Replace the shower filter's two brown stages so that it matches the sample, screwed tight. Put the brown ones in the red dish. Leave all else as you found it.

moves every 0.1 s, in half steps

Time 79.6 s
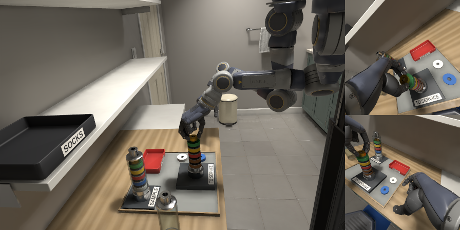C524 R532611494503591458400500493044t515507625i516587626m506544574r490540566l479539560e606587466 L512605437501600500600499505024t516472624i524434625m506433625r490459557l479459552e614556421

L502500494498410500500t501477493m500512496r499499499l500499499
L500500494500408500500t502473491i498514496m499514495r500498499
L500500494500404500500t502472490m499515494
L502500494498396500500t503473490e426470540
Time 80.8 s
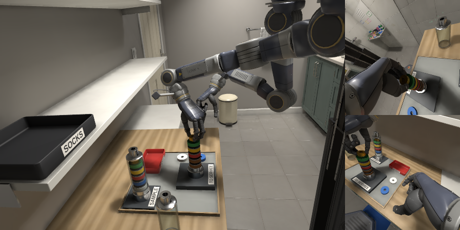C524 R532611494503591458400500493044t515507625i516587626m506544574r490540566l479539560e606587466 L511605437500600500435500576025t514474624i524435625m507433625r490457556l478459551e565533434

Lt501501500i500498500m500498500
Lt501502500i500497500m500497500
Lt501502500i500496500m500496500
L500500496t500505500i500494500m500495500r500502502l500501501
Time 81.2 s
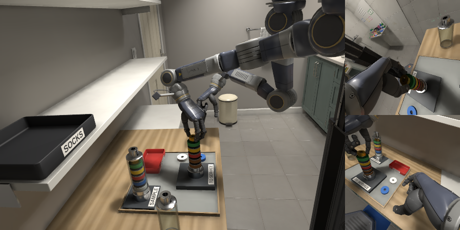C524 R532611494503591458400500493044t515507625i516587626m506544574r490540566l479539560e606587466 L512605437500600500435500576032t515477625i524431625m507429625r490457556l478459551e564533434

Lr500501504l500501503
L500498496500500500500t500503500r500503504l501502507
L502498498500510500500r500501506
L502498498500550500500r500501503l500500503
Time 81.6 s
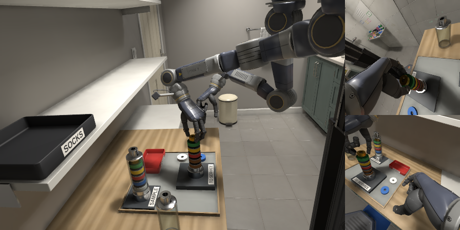C524 R532611494503591458400500493044t515507625i516587626m506544574r490540566l479539560e606587466 L511605436500600500441500581039t515480625i524427625m507427625r490460562l479461557e564533434

L504500498500590500500r500500502l500500502
L506498500500608500500m499500500r500500502l500500502e606534508
L504498500500610502500
L502498498500608502500t500499500r500500502e612540484
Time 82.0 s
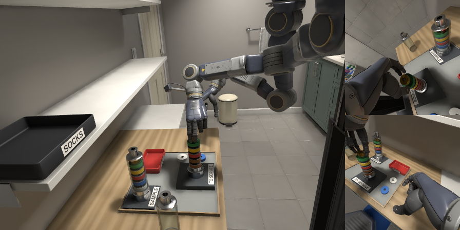C524 R532611494503591458400500493044t515507625i516587626m506544574r490540566l479539560e606587466 L511605437500600501518499598039t515481625i524427625m506426625r490460564l478461559e586541435

L502500496500608500500r500500502
L502500496500610500500e600536466
L502500498500608502500
L502500498500602502500e566522466
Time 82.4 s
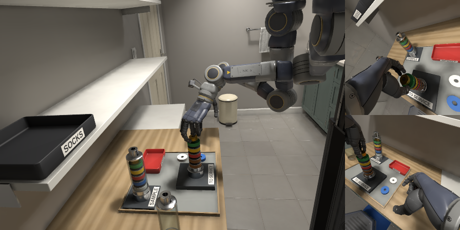C524 R532611494503591458400500493044t515507625i516587626m506544574r490540566l479539560e606587466 L511605437501600501584499554038t515480625i524427625m506426625r490460566l478461559e608549428

L502500498498596500500e544534460
L502498498498592500500e522548456
L500498498500590502500
L500500498502590502500
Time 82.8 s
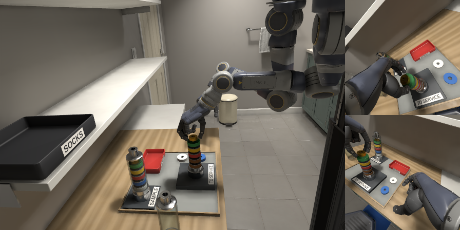C524 R532611494503591458400500493044t515507625i516587626m506544574r490540566l479539560e606587466 L511605436500600500599500487038t515480625i524427625m506426625r490460566l478461559e614558420

L502500498502594500500
L502498498500600500500
L504500500500604500500
L504502500500608498500e404536482
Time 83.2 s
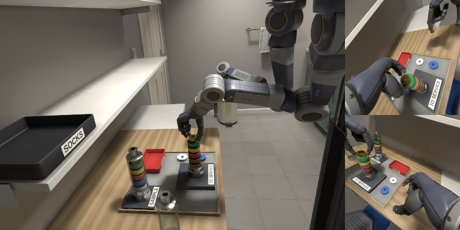C524 R532611494503591458400500493044t515507625i516587626m506544574r490540566l479539560e606587466 L511605436499600499562500422038t515480625i524427625m506426625r490460566l478461559e602571410

L504502498500610498500
L502500498502610498500e390498508
L504500496500610498500
L502498496500600498500t500495500i500505500m500505500
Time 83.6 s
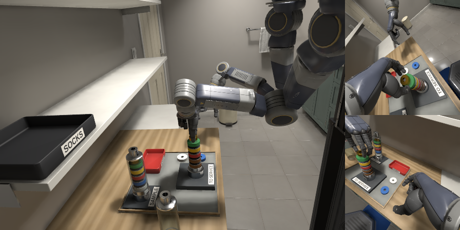C524 R532611494503591458400500493044t515507625i516587626m506544574r490540566l479539560e606587466 L511605437499600499484499401038t515480625i524427625m506427625r490460566l478461559e579572410

L502500494500558498500i500510500m500510500
Lt500495500i500505500m500505500
Lt500495500i500502500m500505500
Lt500499500i499502500m500502500
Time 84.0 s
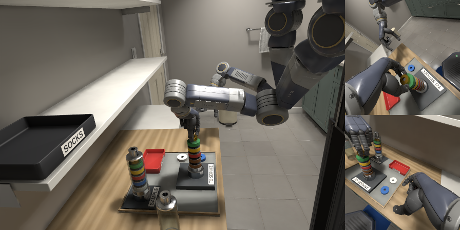C524 R532611494503591458400500493044t515507625i516587626m506544574r490540566l479539560e606587466 L511605437500600500468500405027t515475625i524432626m506433626r490460566l478461559e572571410

Lt501484496i498510498m500509497r500500499l501500499
L502500498500488500500t503470489i498517495m500516493r500500497l501500497e508496508
L502500498500448500500t504464485i498519493m499519491
L502498498500410500500t504468487i497517494m499517492r500500497e580516496
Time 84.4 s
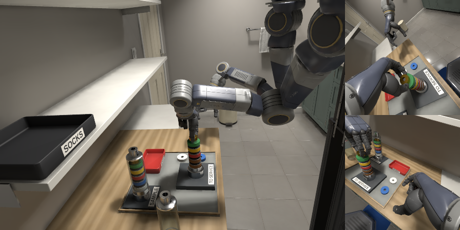C524 R532611494503591458400500493044t515507625i516587626m506544574r490540566l479539560e606587466 L511605437500600499495499400023t515472624i525435625m505435625r490460563l479461557e577572411

L502498498500394500500i497517494m500517493r500500497l500500498
L502498498500392500500t504471489i497516495m501515494l501500498e602506492
L502498498502392500500t503474490i498515495m500514494r500500497l501499498e602488502
L502498498500392500500t503477492i497513496m499513495r500500497l500499498
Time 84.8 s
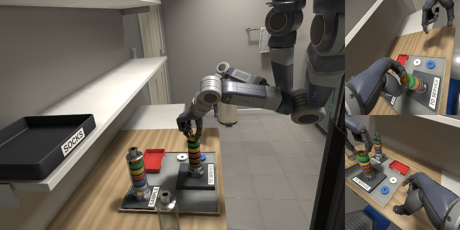C524 R532611494503591458400500493044t515507625i516587626m506544574r490540566l479539560e606587466 L511605436500600500570500429023t514472624i525435625m506435625r490460560l479460554e599573409

L502498498500396500500t503480494i497511497m500511496l500500498e582450534
L502500498500400500500t503483495i497510497m500510496r500499497l500500498
L502500498498404500500t503484496m500510497l500499498
L502500498498410500500t503485496i498510497m500509497
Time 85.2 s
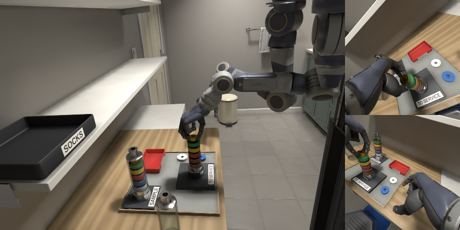C524 R532611494503591458400500493044t515507625i516587626m506544574r490540566l479539560e606588466 L511605437500600500600500496024t515473624i524435626m506435626r491459557l479459552e613559419

L502500498500412498500t503483495m500510496r499499499
L502500498500410498500t503480494i498511497l500499499
L502500498500408500500t503479494i498512497m500511496r499498499
L502498498498400500500t503477492i497513496m500512495
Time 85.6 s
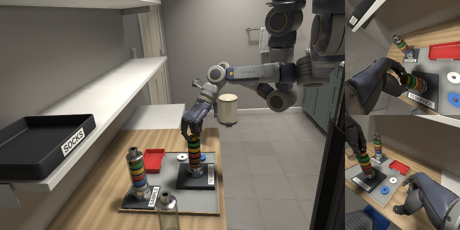C524 R532611494503591458400500493044t515507625i516587626m506544574r490540566l479539560e606588466 L512605437500600501580500561024t515473624i525435626m506435625r490458556l478458551e610551427

L500498498500394498500t503476492
L500500498500390500500t503477493e400458540
L500498496500390500500i498513496
L500498496502392500500
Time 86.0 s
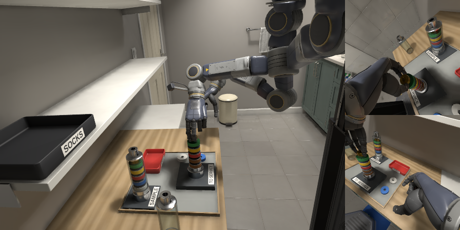C524 R532611494503591458400500493044t515507625i516587626m506544574r490540566l479539560e606587466 L512605437500600500509500600024t515473624i524435626m506435625r490457556l478458551e589543434

L500498496502392500500e382456510
L500498496502390500500t503479493i498511496m500511496
L500498496502398500500t502484496i498508498m500508498
L500498496500438500500t501494499i499503499m500503499
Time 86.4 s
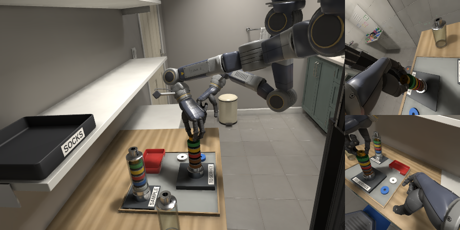C524 R532611494503591458400500493044t515507625i516587626m506544574r490540566l479539560e606587466 L511605437500600499438500578024t514474624i524435625m506434626r490457556l478458551e566535434

L500498496500478500500t501501500i500499500m500500499
L502498496502496500500t502502500i500498500m500498499
Lt502503500i500496500m500497500
Lt501503500i500495500m500496500
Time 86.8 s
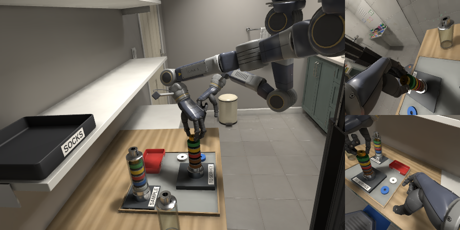C524 R532611494503591458400500493044t515507625i516587626m506544574r490540566l479539560e606587466 L511604437500600499435500576030t515477624i524432625m506432625r490457556l478458551e564534434

Lt500505500i500493500m500494500r500502504l500502504
Lt500503500r500501504l500501503
Lr500502507l501502506
L502500498500524500500i499499500l501501503e516502504
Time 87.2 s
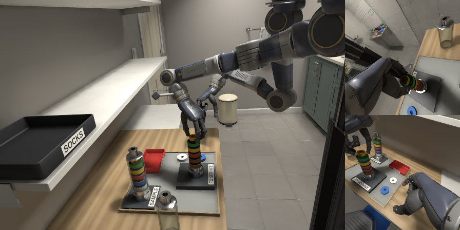C524 R532611494503591458400500493044t515507625i516587626m506544574r490540566l479539560e606587466 L511604436500600500437500577039t515480624i524426625m506426625r490459562l478460556e564534434

L502500498500570500500r500500504l500500503
L504500498500600500500r500500502l500500502e594532510
L506498498500608502500r500500502
L504498498500608502500r500500502e614540492
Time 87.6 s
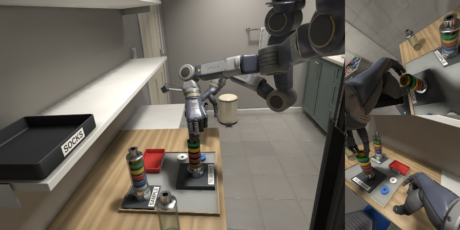C524 R532611494503591458400500493044t515507625i516587626m506544574r490540566l479539560e606587466 L511605437500600500505500600040t515480624i523426625m506426625r490460565l478460558e582540435

L502500498500610500500l501500501
L502500498500610500500r500500501e602540468
L500498498500608500500
L502500498500606500500e576530462
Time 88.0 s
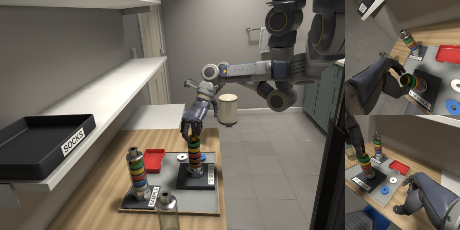C524 R532611494503591458400500493044t515507625i516587626m506544574r490540566l479539560e606587466 L511605437501600501577499563040t515480624i523426625m506426625r490460566l479460559e605549429

L504500498500600502500
L502500496500594502500e536546454
L500498496500590502500
L500498498500590500500e494552458
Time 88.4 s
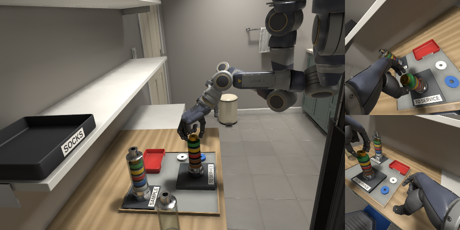C524 R532611494503591458400500493044t515507625i516587626m506544574r490540566l479539560e606587466 L511605436500600500600500505040t515480624i523426625m506426625r490460566l479460559e614558420

L502500498500592500500
L502500498500596502500
L502500500500602500500
L504500500500606498500e412544474
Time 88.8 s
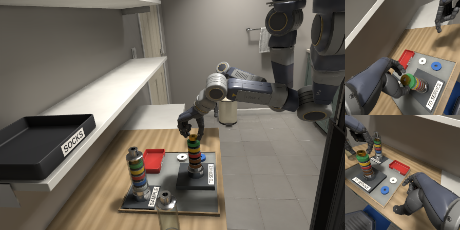C524 R532611494503591458400500493044t515507625i516587626m506544574r490540566l479539560e606587466 L511604436499600499578500437040t515480624i523426625m506426625r490460566l479460559e604571410

L504502498500610498500
L504502498502610498500e394504506
L504502498502610498500
L502498498500610498500e394480512
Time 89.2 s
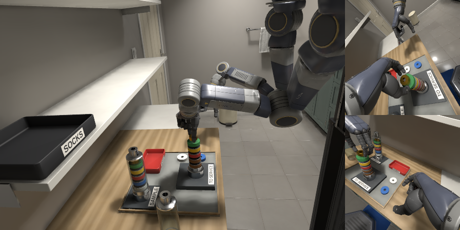C524 R532611494503591458400500493044t515507625i516587626m506544574r490540566l479539560e606587466 L511605437499600500495500400040t515480624i523426625m506426625r490460566l479460559e582573409

L502498494500584498500t500491500i500509500m500508500
L502498496502540500500t500495499i500502499m500502499
L504500496500510500500t501483496i499508498m500508498r500500498l500500499
Lt500496500i500505500m500505500r500501500l500501501
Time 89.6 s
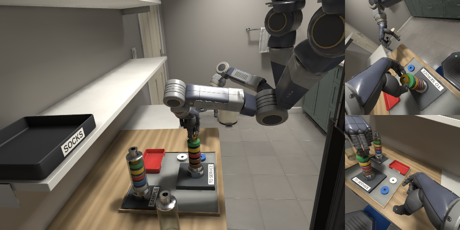C524 R532611494503591458400500493044t515507625i516587626m506544574r490540566l479539560e606587466 L511605436500600500467500405026t515472623i523431625m506432624r490460565l479460559e572571410

L502498498500498500500t500503501i500500501m500503501
Lt502490498i500503499m500504499r500500499l501500500
L502500498500476500500t504473490i499510496m500510495r500500497l501500498
L502500498500438500500t504470488i499512496m500511494e554512498
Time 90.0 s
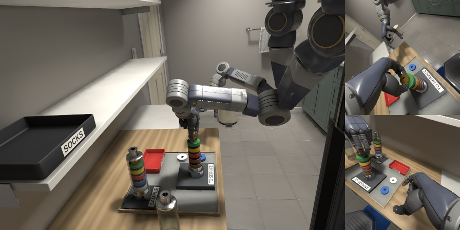C524 R532611494503591458400500493044t515507625i516587626m506544574r490540566l479539560e606587466 L511605436500600500481500402024t515472624i524433624m506433624r490460564l479461558e574572410

L504498498500412500500t503474491i498510497m500510496r500500497l501500497
L504498500502404500500t503470488i498515496m499514495r500500497e590514492
L502498502502402500500t504467486i497517495m499517494l501500497
L502498500500402500500t505463483i498519494m499518492r500500497e590494496
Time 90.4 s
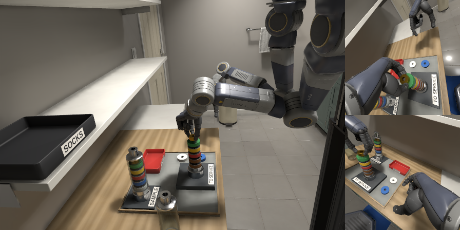C524 R532611494503591458400500493044t515507625i516587626m506544574r490540566l479539560e606588466 L512604436500600500551500414023t514471624i524433625m505434625r490460561l479461555e592575408

L500498500500402500500i497518494l500500498
L500500500500402500500t505465484i498517494m500516493r500499497l500500498e580462524
L500500498500404500500t505466486i497515495m500515494l500499498
L500500498498406500500t505468486m501514494
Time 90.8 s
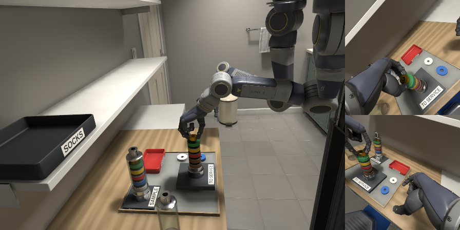C524 R532611494503591458400500493044t515507625i516587626m506544574r490540566l479539560e606587466 L512604436501600501596499471023t514471624i524434625m505434624r490460558l479460552e609567413

L500500498498406500500t505469488i497514496m500514495r500499499l500499499
L500500498498408502500t505470488i498514496m500513495l500499499
L500500498500408502500t504470488r500499499
L500500496500404500500t504471489i498514496r499499499l500499499
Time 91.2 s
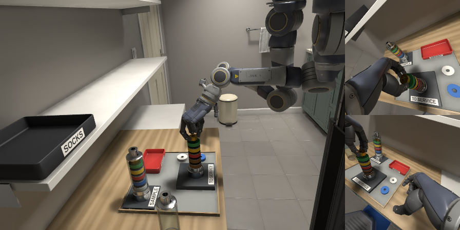C524 R532611494503591458400500493044t515507625i516587626m506544574r490540566l479539560e606587466 L512604437500600501592500540023t515471624i524433625m505434624r490459557l479459551e613554423

L500498496500418500500r499499499
L500494496498456500500r499499499
L500492496m500512495r500498499l500499500
L500494496500498500500
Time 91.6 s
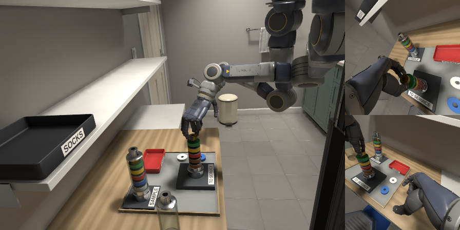C524 R532611494503591458400500493044t515507625i516587626m506544574r490540566l479539560e606587466 L511604437500600499576500564023t515472624i523433625m505434624r490457556l478458551e607551427

hold
Lt503472489i498513496
L500498496
L500494496
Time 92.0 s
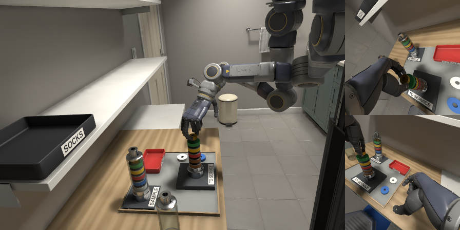C524 R532611494503591458400500493044t515507625i516587626m506544574r490540566l479539560e606587466 L511603437500600500576500565023t515472624i523433625m505434624r490457556l478458551e607551428

L502482496
L500474490502504500500
L500478482502514500500
L500486474500524500500
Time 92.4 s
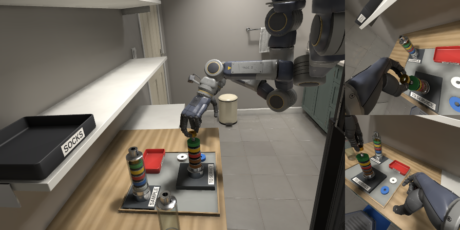C524 R532611494503591458400500493044t515507625i516587626m506544574r490540566l479539560e606587466 L511599434500600500581500559023t515471624i523433625m505434624r490457556l478458551e608550428

L498496466500530500500e520508488
L496504460500534500500e518510486
L496506458500536500500e516514484
L496504458500536502500e512516484
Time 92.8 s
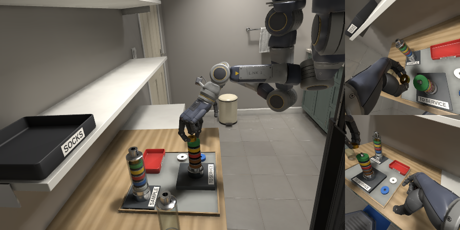C524 R532611494503591458400500493044t515507625i516587626m506544574r490540566l479539560e606587466 L510600426500600500593500536023t515471624i523433625m505434624r490457556l478458551e612553424

L496504458500536502500t502472490
L498504458500536500500
L496504458500534500500
L496504458500534500500
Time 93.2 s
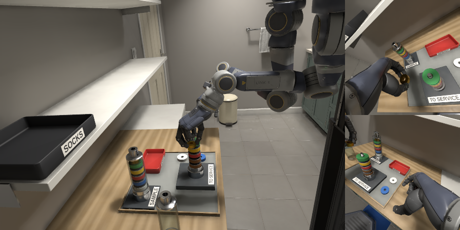C524 R532611494503591458400500493044t515507625i516587626m506544574r490540566l479539560e606587466 L509601417500600500600500510023t515471624i523433625m505434624r490457556l478458551e612558420

L496504458500536500500
L496504458500536500500
L496506460500536500500
L498514464500534500500
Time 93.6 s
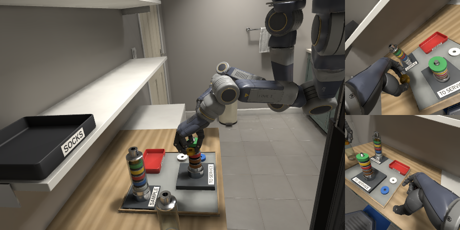C524 R532611494503591458400500493044t515507625i516587626m506544574r490540566l479539560e606587466 L507603408500600500598500482023t515471624i523433625m505434624r490457556l478458551e608567413

L498528470500528500500
L498546476502520500500e492520478
L500568484502512500500e500492512
L502586492e500474536
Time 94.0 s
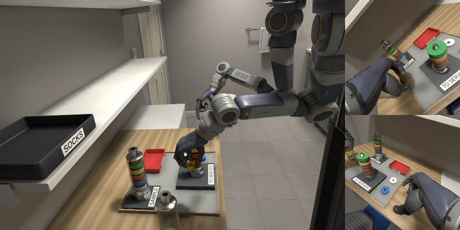C524 R532611494503591458400500493044t515507625i516587626m506544574r490540566l479539560e606587466 L507615404500600500595500469023t515471624i523433625m505434624r490457556l478458551e605571409

L502596498e492470542
L502600500e486482528
L502600500t501472489i499514496e488504498
L502592498e492520478
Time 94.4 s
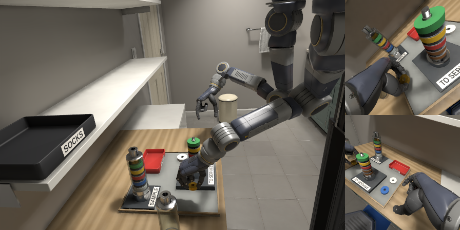C524 R532611494503591458400500493044t515507625i516587626m506544574r490540566l479539560e606587466 L507638404501600500595500469023t514471624i524433625m505433625r490457556l478458551e603568414

L502576496e494522474
L502558498e494518480
L502536500e496510486
L502520498t504473490m501513495e496506492
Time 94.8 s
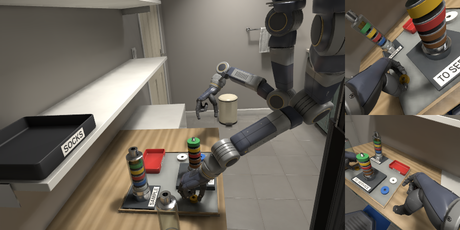C524 R532611494503591458400500493044t515507625i516587626m506544574r490540566l479539560e606587466 L507649404500600500595500470023t513471624i524433625m505433625r490457556l478458551e602572409

L502510500
L500506500
hold
L502500498t505473490i497513496
